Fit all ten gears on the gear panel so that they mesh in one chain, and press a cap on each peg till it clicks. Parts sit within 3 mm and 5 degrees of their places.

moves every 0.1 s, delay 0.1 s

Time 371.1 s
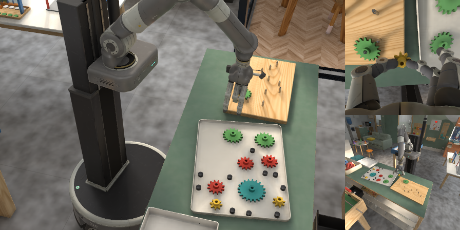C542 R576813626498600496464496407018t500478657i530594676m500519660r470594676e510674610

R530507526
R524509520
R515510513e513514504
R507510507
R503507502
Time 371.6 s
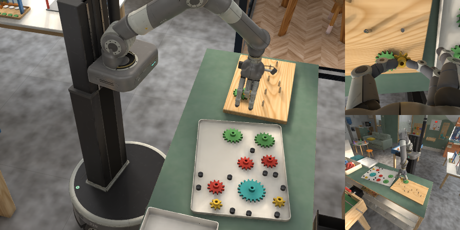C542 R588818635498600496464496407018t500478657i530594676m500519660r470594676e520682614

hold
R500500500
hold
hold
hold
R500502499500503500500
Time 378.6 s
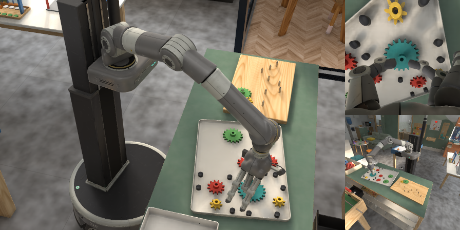C542 R575829510498600497437496423027t500473658i530624657m500524660r470624657e505713561

R500508500
R500504500
hold
hold
R499501500t500504500m500496500
Rt500505500m500495500
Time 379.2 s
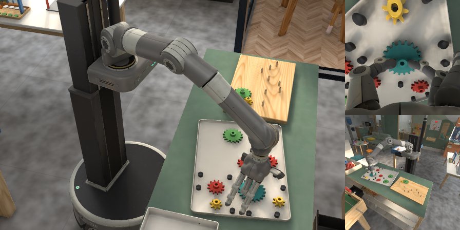C542 R575832510498600497437496423027t500473658i530624657m500524660r470624657e505714560

R500501500m500495500
R500501500t500504500m500495500
Rt500499500i500500501m500498499r500500501
Rt500501499i500498502m500495498r500498502
Rt500502498i500493506m500493496r500493506
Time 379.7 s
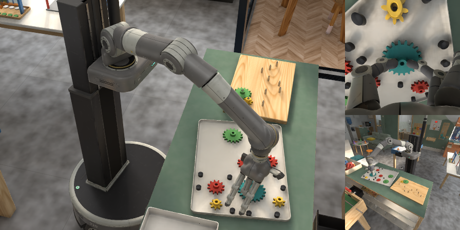C542 R575832509498600497437496423020t500477658i530625657m500520660r470624657e505714560

R500501501t500503498
R500500501t500505498i500492506m500492496r500492506
R500494500i500492506m500493497r500492506
R500486500i500492506r500492506
R500475501i500492505r500492505
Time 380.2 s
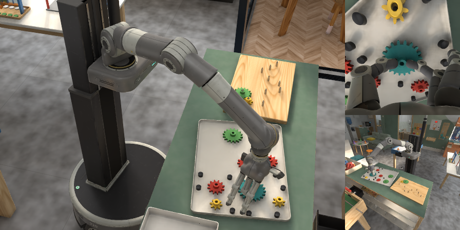C542 R575830510498600497437496423018t500477657i530613666m500519659r470613666e505713561

R501467504i500492505r500492505
R504464516500498501500i500492505r500492505
R508466531500496501500i500492505r500492505
R511475543500495500500i500492505r500492505e498471516
R512484549500494500500i500492504r500492504
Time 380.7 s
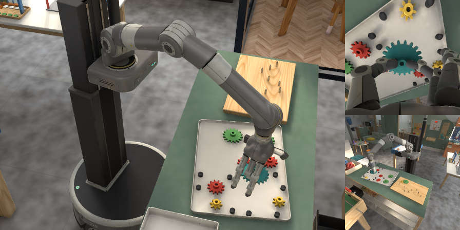C542 R578813522498600496441496420018t500477657i530601673m500519659r470601673e503698567

R512492551501493501500
R513495553501493501500
R513498554500493500500
R513499553500493500500e507489518
R512500552501494500500e507492516
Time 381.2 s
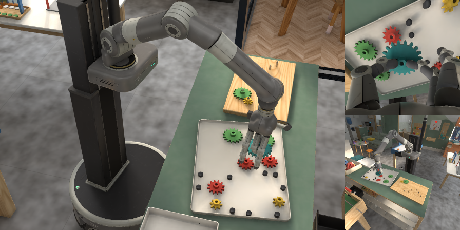C542 R585811551498600496452496412018t500477657i530596676m500519659r470596676e507689579

R512500551501494500500e509494518
R513499553501493500500e510495520
R513499553500493500500e510496520
R512500552500493500500e511497520
R512500552500493500500e511498521
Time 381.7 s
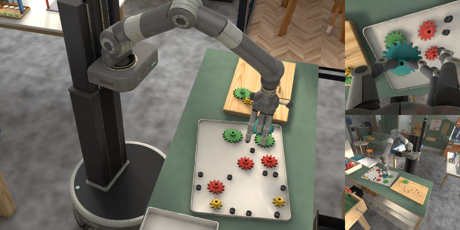C542 R592811580499600496463496407018t500477657i530596676m500519659r470596676e512686589

R513499553500493500500e512500521
R513500553501493500500
R512501552501494500500
R512502552500494500500
R512503551500493500500
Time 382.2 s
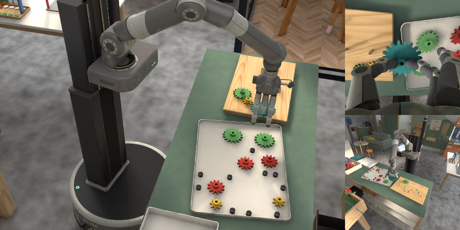C542 R599811608499600496475496403018t500477657i530596676m500519659r470596676e519686602

R512505547500493500500e513509519
R509509539500495500500e512511515
R507511531500497499500
R504512519500498499500
R502511509501498500500
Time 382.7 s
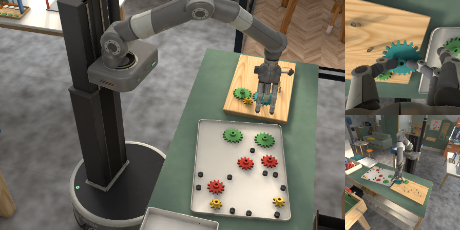C542 R604816628499600496484496401018t500477657i530596676m500519659r470596676e525692611

R501508503501499500500
R501503501
hold
hold
hold
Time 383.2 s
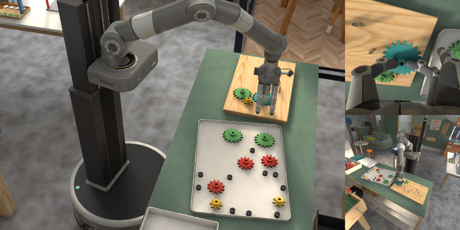C542 R604818629499600496485496401018t500477657i530596676m500519659r470596676e526693611

hold
hold
R499501500500501500500
R499503499500503500500
R499504499500504500500
R500505500
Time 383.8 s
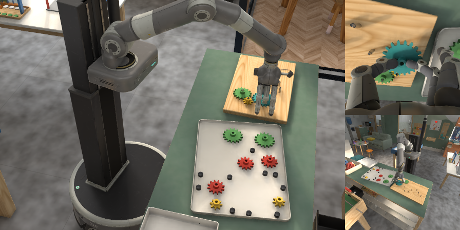C542 R604820629499600496481496402018t500477657i530596676m500519659r470596676e526694611

R500505500
R500505500
R499504500
R499504500
R500505500
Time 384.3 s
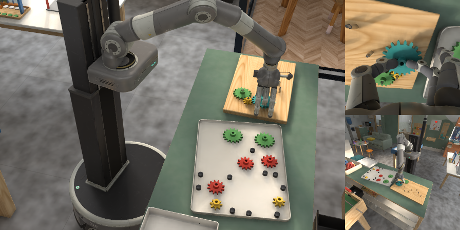C542 R604822629499600496480496402018t500477657i530596676m500519659r470596676e527695611

R500505500
R500504499
R500504499
R500505500
R500505500
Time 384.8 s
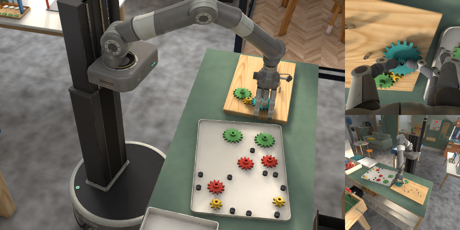C542 R604825629499600496481496402018t500477657i530596676m500519659r470596676e528697611

R500505500i500499500m500494498r500499500
R500505500
R500505500
R500504500
R500503500
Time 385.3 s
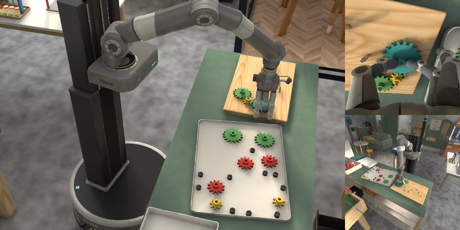C542 R604828629499600496480496402018t500478657i530595676m500519660r470595676e529698611

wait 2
R500500500m500494498
R500499500t500501500m500498500
R500499500t500499500m500501500
Rt500498500m500502500
Rt500496500m500503500
hold
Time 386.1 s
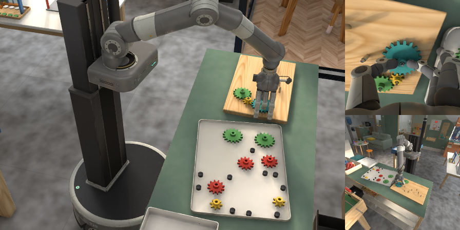C542 R604828629499600496480496402021t500476657i530595676m500521660r470595676e529698611

Rm500502500
R499498500t500499500i500513493m500502499r500513493
R499493500i500520489r500520489
R499486499m500501500
R497478496t500500501i500515490r500515490
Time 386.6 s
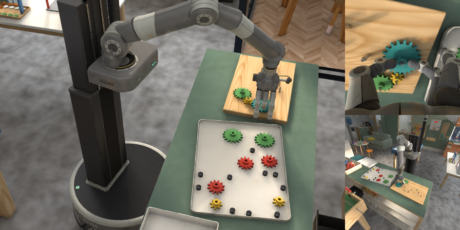C542 R604826629499600496481496402027t500474657i530609669m500524660r470609669e528696611

R492473490500499500500i500512491r500512491e487481492
R481477477500498500500t500500501i500510492r500510492e481477483
R470486465500497501500e477475478
R465493459500497501500e475477477
R464496459500496500500e475480477
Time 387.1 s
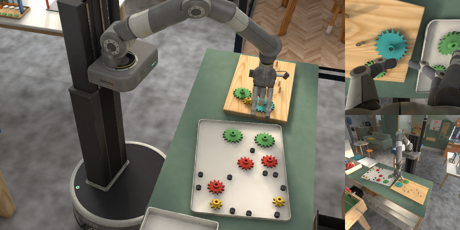C542 R594815617500600496484496401027t500474658i530624658m500524660r470624658e517683603

R464499459500496500500e475483477
R464500458500497501500
R465504459500497501500
R467507461500497501500
R471511467500497501500
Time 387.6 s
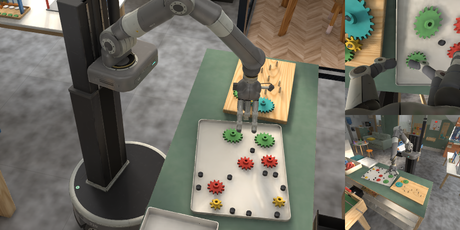C542 R574816594500600496491496400027t500474658i530624657m500524660r470624657e504676592

R477514473500498500500
R485516482500499500500
R492515491e501508491
R497510497
R499504499
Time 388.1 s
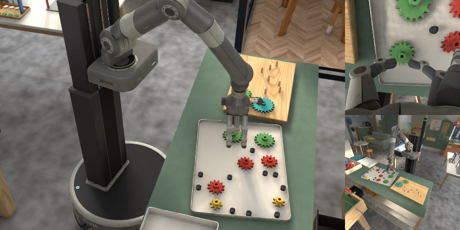C542 R565823584500600497494496400027t500474658i530624657m500524660r470624657e502678586

hold
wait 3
R500500500
hold
hold
R500505500
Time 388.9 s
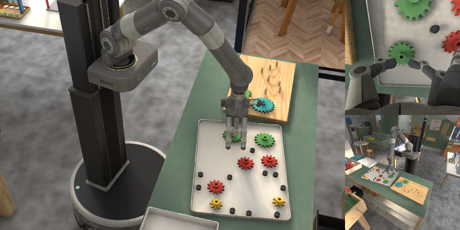C542 R565824584500600496494496400027t500474658i530624657m500524660r470624657e502678586

R500511500
R500515500
R500516500
R500512501
R500508501
